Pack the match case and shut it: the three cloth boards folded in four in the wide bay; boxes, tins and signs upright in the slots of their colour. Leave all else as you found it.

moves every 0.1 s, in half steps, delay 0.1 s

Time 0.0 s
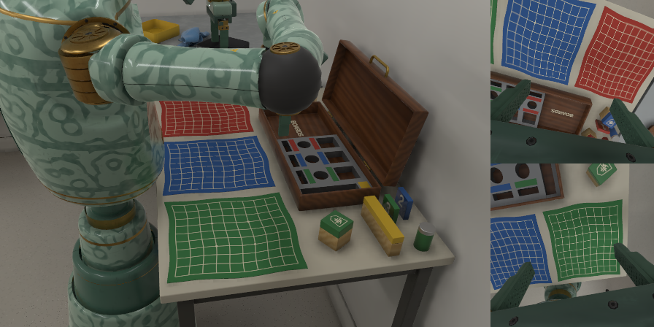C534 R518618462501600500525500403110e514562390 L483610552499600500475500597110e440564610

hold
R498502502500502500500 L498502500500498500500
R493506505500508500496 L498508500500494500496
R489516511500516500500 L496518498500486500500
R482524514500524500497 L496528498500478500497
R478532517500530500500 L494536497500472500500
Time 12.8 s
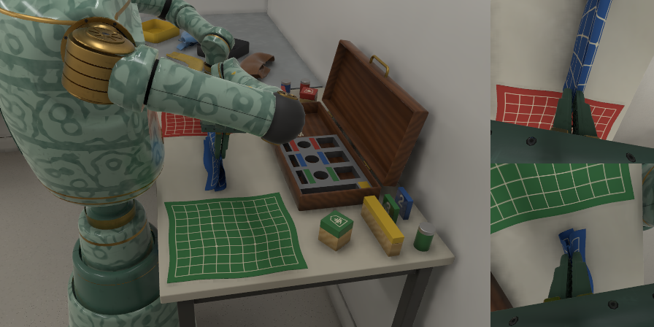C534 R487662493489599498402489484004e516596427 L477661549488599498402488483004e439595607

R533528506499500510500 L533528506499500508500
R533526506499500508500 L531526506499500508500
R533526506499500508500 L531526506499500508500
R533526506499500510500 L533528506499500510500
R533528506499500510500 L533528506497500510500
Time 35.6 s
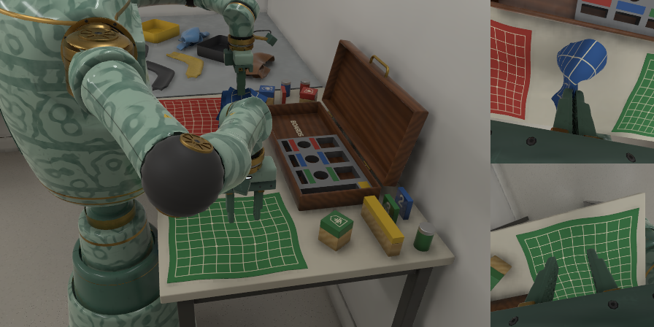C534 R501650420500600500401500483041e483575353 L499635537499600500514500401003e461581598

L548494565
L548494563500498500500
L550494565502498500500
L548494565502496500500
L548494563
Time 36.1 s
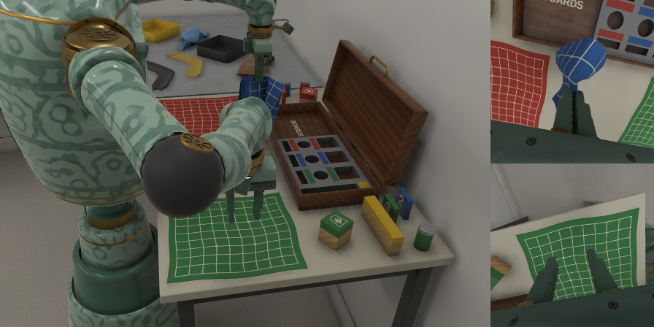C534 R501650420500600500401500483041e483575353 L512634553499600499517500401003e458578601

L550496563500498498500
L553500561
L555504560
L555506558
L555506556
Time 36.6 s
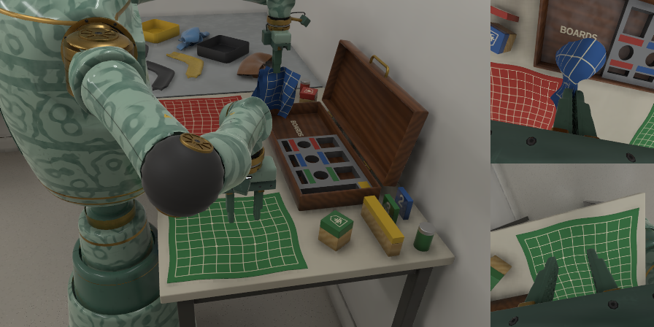C534 R501650420500600500401500483041e483575353 L525633569499600499518499402003e460576599

L553508555
L548518549
L537530539
L523548525
L510558513
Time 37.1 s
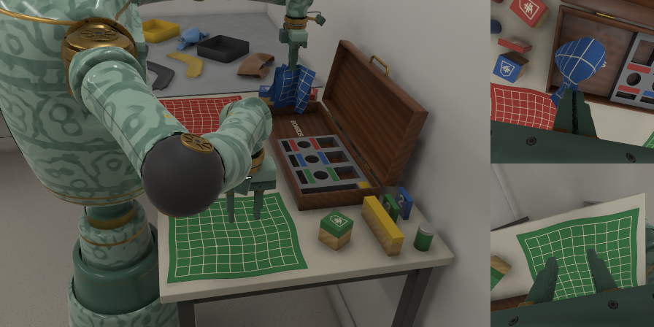C534 R501650420500600500401500483041e483575353 L538638583500600499518499402003e467577593

L503552504
L500534500
L500516498
hold
L498500500
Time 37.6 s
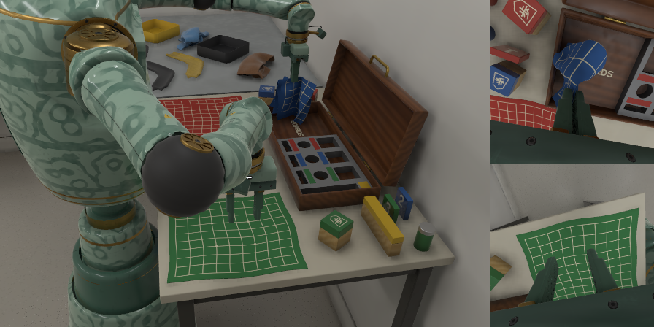C534 R501650420500600500401500483041e483575353 L540648584500600500518499402003e469583590

hold
hold
hold
hold
hold
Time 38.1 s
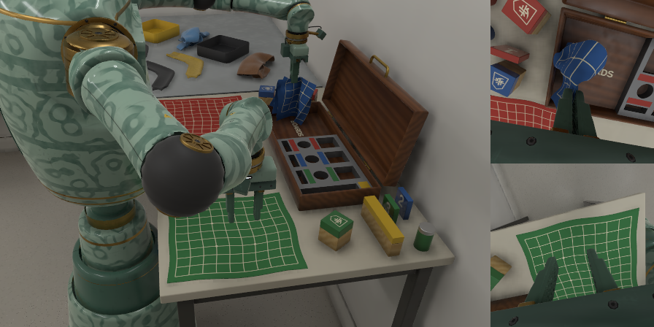C534 R501650420500600500401500483041e483575353 L540648584500600500518499402003e469583590

hold
hold
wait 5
L501502496502500500500
L501506490504500501500
L502512482506500501500
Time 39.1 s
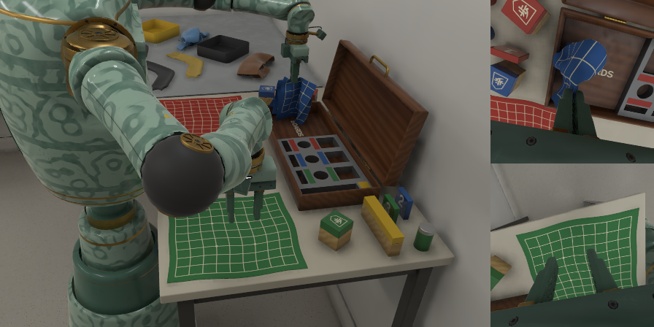C534 R501650420500600500401500483041e483575353 L540649584500600500518500402003e469583590

L503518476508500501500
L506522471508500501500
L506524471508500501500
L506526472510500501500
L504526472510500501500
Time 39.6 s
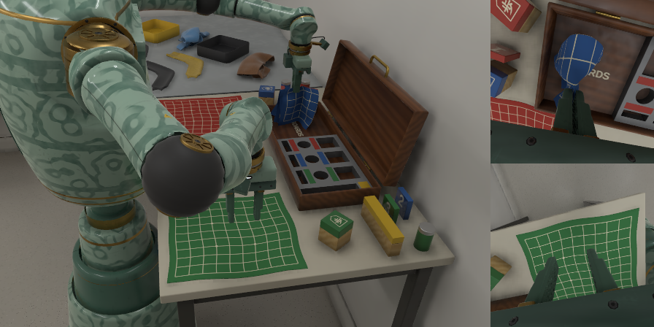C534 R501650420500600500401500483041e483575353 L541654577499600507518507402003e472585586

L504526472510498501500
L504528472512498502500
L506528472512500504500
L506526472510502503500
L503526474510500501500
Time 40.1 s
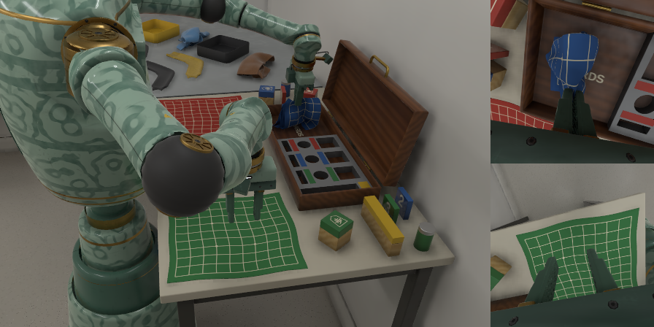C534 R501650420500600500401500483041e483575353 L543662570496599516518517403003e476588579

L503528474510500501500
L505526474510500501500
L506526472512500502500
L504526470512500502500
L504524468510500501500
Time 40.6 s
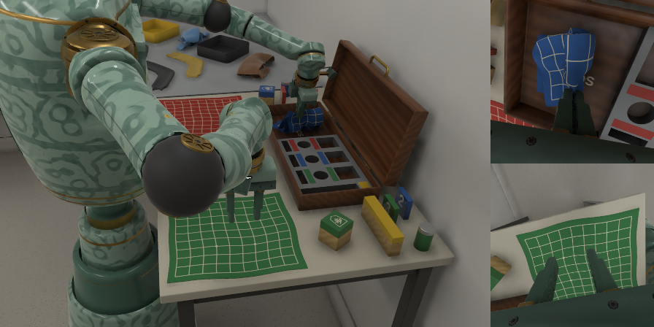C534 R501650420500600500401500483041e483575353 L544669563495597525518526405003e481592569

L506522471510500501500
L506522471510500501500
L504522470510500501500
L504520472510500501500
L503514480508502501500
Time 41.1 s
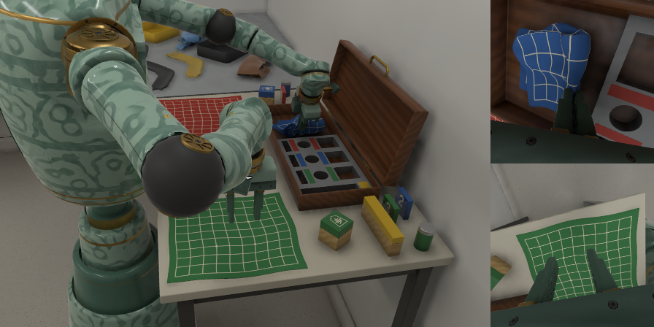C534 R501650420500600500401500483041e483575353 L545675556493594534518535408003e484596556

L502510486
L501504494502500500500
hold
hold
hold
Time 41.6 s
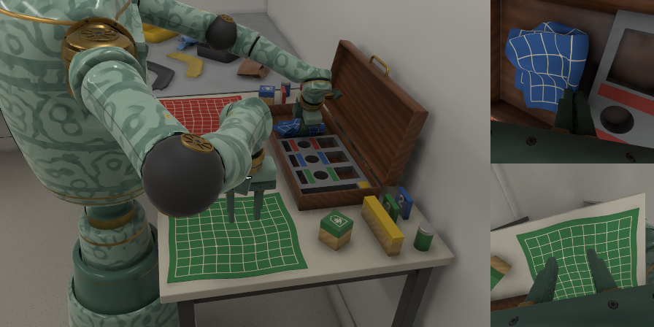C534 R501650420500600500401500483041e483575353 L546677553493593537517537409003e485598549

L500500500500500500514
L500498500500500500509
hold
hold
L498498500500500500518
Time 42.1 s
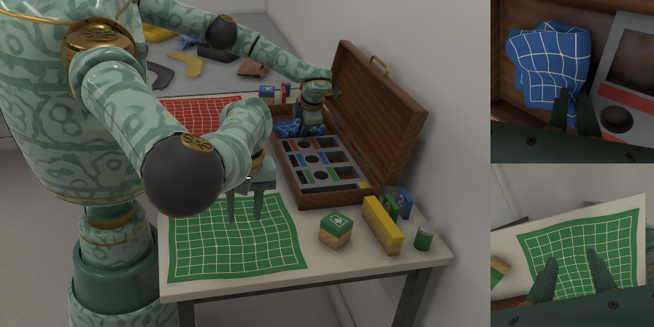C534 R501650420500600500401500483041e483575353 L546677553493593537517537409012e485598549

L499486496
L501470490498500500511
L502452482496500499500
L500440486492500497500
L495438495482500496500
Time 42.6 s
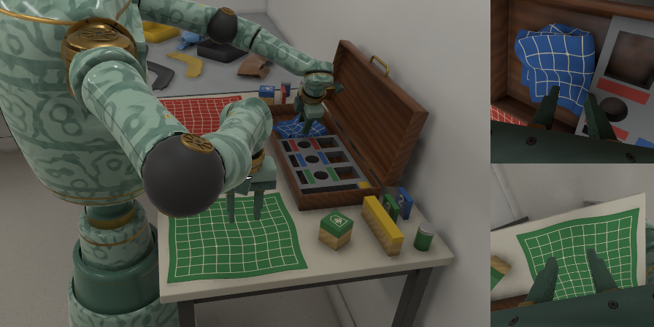C534 R501651420500600500401500483041e483575353 L546668551494594535517535408035e485592555

L494438503474500497503
L491436507470500496500
L491436505469500494500e474480573
L491438505471498494500
L491444505472498496500
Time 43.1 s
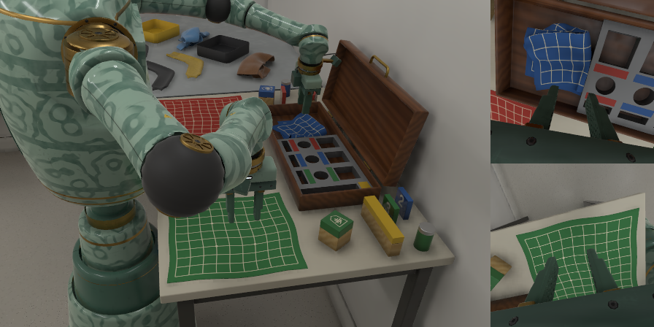C534 R501650420500600500401500483041e483575353 L544652552499599511519511402038e480585574

L494456503478500497500
L496472501486500498505
L498486502
L498494500498500500497
hold
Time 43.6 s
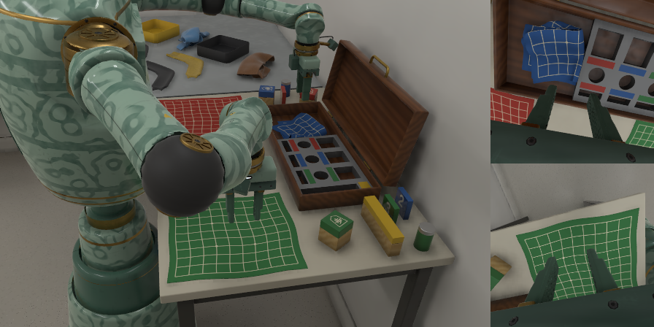C534 R501650420500600500401500483041e483575353 L543645553500600500519500402043e477583580

L500500500
hold
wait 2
L498498500500504500500
L498496500500510500500
L498492502500518500500
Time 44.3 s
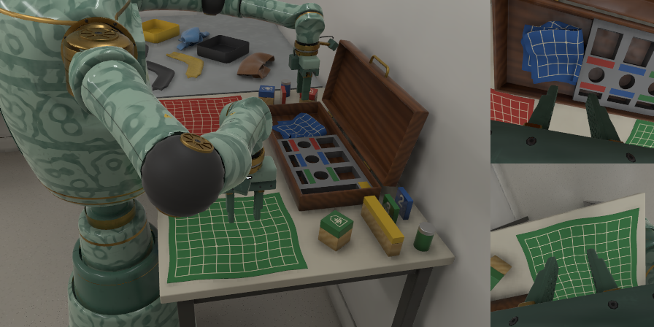C534 R501650420500600500401500483041e483575353 L543645552500600500517500401040e477583580

L496490501500526500500
L496490501500530500500
L496488501500532500500
L496488501500532500500
L496488499500532500500
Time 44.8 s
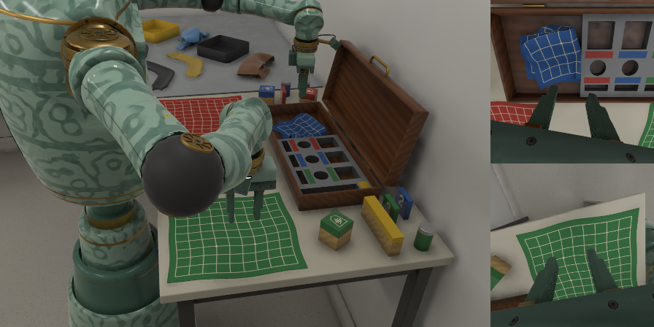C534 R501650420500600500401500483041e483575353 L543643553500600500492500400040e477581581

L496488499500532502500
L498488502500532502500
L498490502500532500500
L496488499500532500500
L496488499500532500500
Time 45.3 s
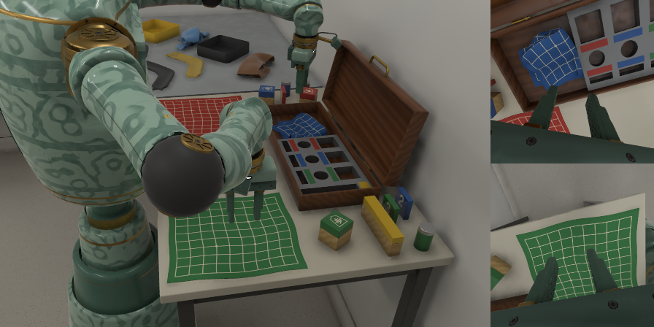C534 R501650420500600500401500483041e483575353 L542640553500600500464500407040e476578582

L496488501500532500500
L496490501500532500500
L496488501500532500500
L496488501500532500500
L496488501500532500500
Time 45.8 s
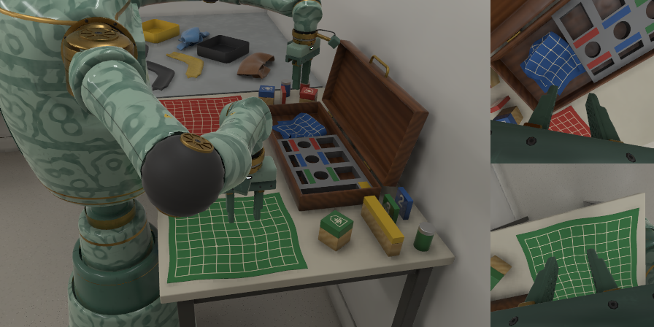C534 R501650420500600500401500483041e483575353 L541637553500600500438500421040e476575583

L496488501500532500500
L498488500500532500500
L498488500500532500500
L496490501500532502500
L496490501500532502500
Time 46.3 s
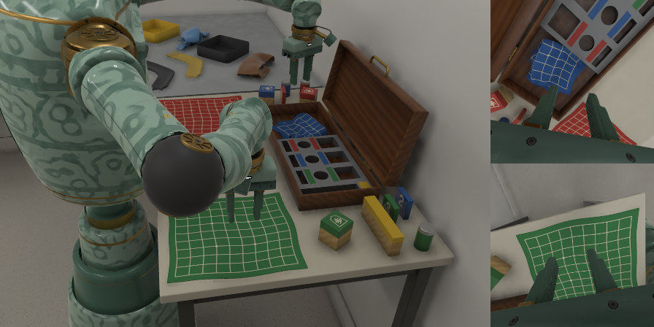C534 R501650420500600500401500483041e483575353 L540635553500600500418500442040e475572584

L496488501500532500500
L496486501500532500500
L496488501500530500500
L496490501500530500500
L496490501500528500500
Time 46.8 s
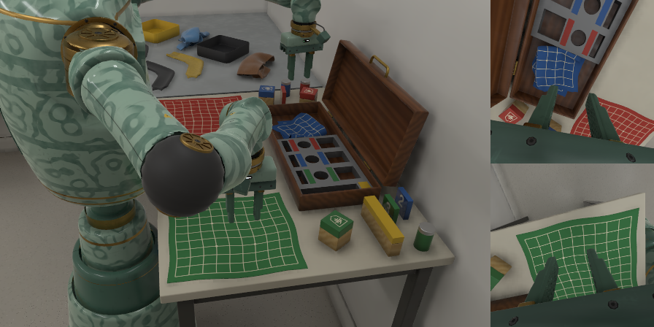C534 R501650420500600500401500483041e483575353 L540632554500600500405500468040e475569585

L498490500500522500500
L498494500500514500500
hold
L498498500500502500500
hold
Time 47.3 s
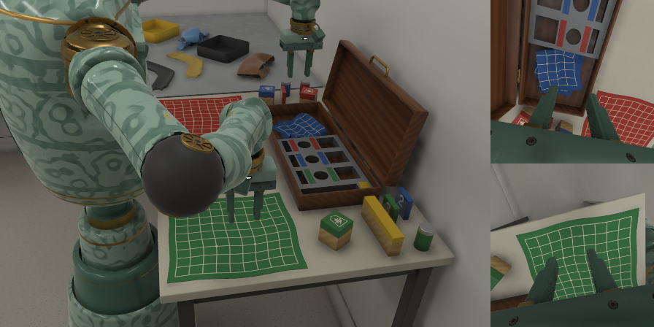C534 R501650420500600500401500483041e483575353 L539630554500600500402500482040e474568585

hold
L500504500500496500500
L502508502500490500500
L504514502500482500500
L506518503500474500500
L506522501500470500500
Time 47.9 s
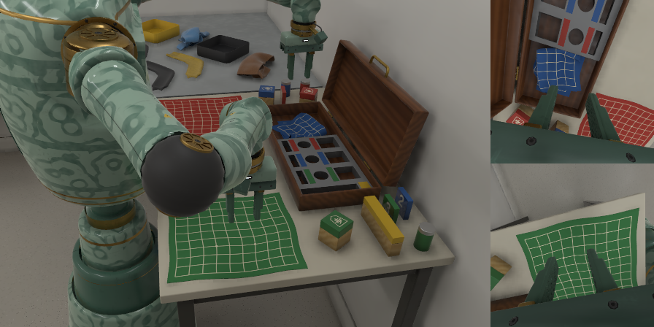C534 R501650420500600500401500483041e483575353 L540633554500600500404500473040e475569585

L508522501500468500500
L508524503500468500500
L508524503500468498500
L506524503500468498500
L506522503500468500500e501526494
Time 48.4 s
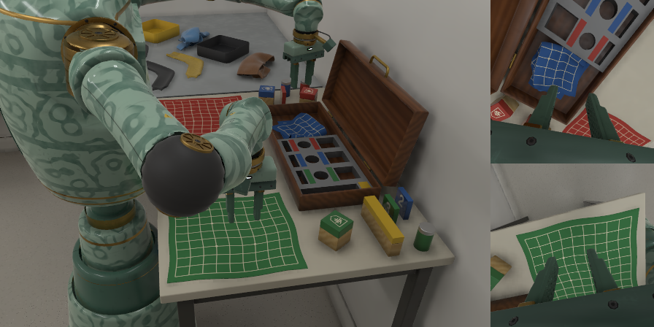C534 R501650420500600500401500483041e483575353 L542639555500600500415500447040e476573583

L508522503500468500500e503524492
L506524503500468500503
L506524503500468500500
L506524503500468498496
L508524503500468498500
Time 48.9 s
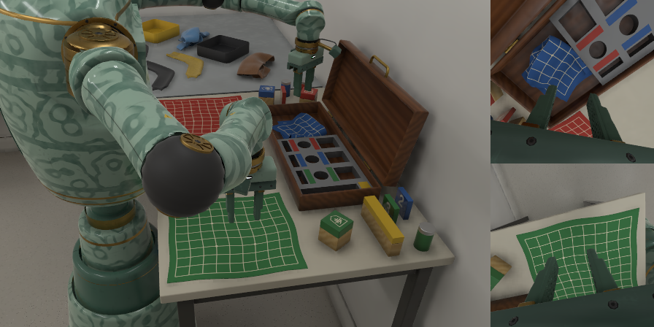C534 R501650420500600500401500483041e483575353 L544645556499600500435499424043e477579581

L508524503500468500500
L508522503500468500500
L506524501500468500500
L506524503500468498500
L508524503500468498500
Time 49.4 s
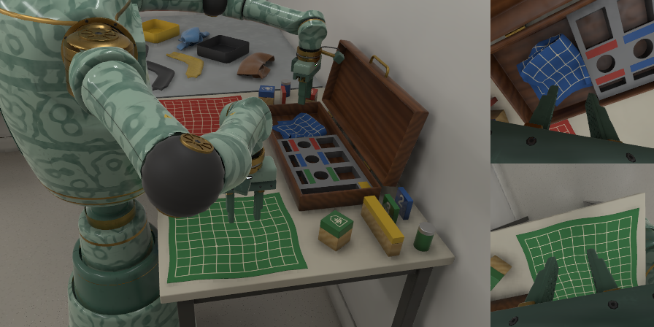C534 R501650420500600500401500483041e483575353 L546652556499600499459499409039e478583578

L508524503500468500500
L508522503500468500500
L506524503500468500500
L506526503500468500500
L508534501500470498500
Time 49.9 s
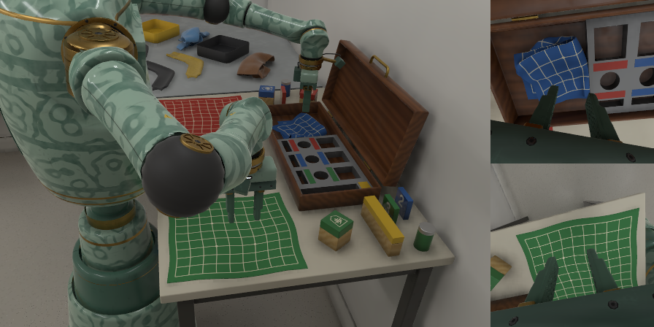C534 R501650420500600500401500483041e483575353 L548659557499600499490499400039e480588573

L508544503500470498500
L508556501500470500500
L508560503502470500500
L508550501502478500500
L504532501500486498500
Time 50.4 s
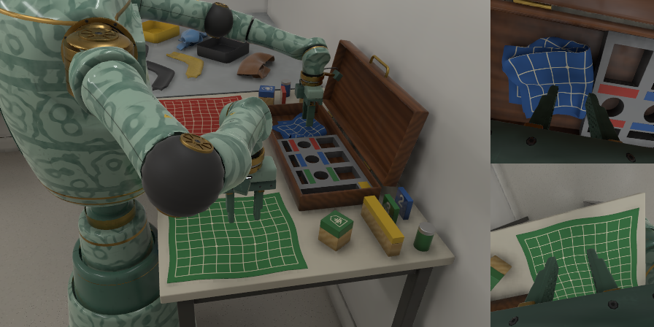C534 R501650420500600500401500483041e483575353 L550671558499600500515500401039e481595566

L502516500
hold
hold
hold
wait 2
L498496502
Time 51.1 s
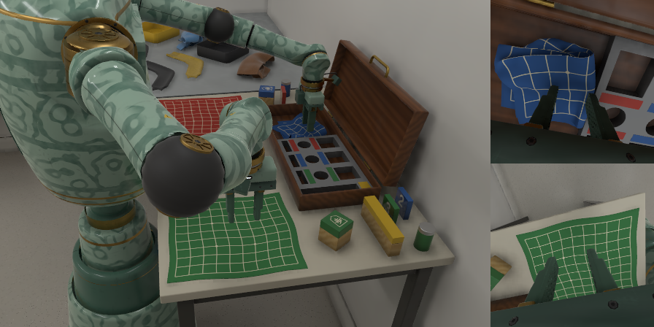C534 R501650420500600500401500483041e483575353 L551674558500600500518500402039e482597562

hold
hold
L500500498
hold
hold
